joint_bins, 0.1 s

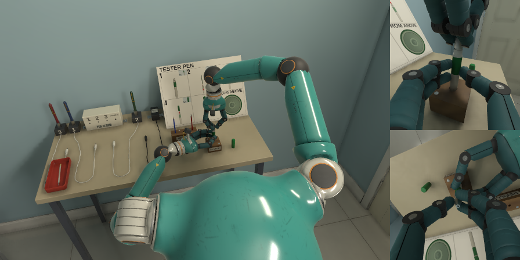R joints 147 42 -121 80 -48 70 154, 564 -66 127, 1 -1 -100, 26 97 -1, 1, tips 0 -9 144, 12 8 146, -12 10 147. L joints 53 28 -22 98 -89 38 -141, 566 -53 71, 34 -94 -5, -94 -34 0, 8, tips 0 14 145, 12 -11 147, -12 -12 146. Torso joints 389. Base. Camera -361 136 863, 78 -10 -62, -17 -98 -6

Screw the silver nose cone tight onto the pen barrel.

123 129 135 126 123 133 97 6 128 127 128 128 130 128 128 130 128 128 128 128 128 128 128 128 0 128 128 128 128 128 128 128 128 128 128 128 128 128
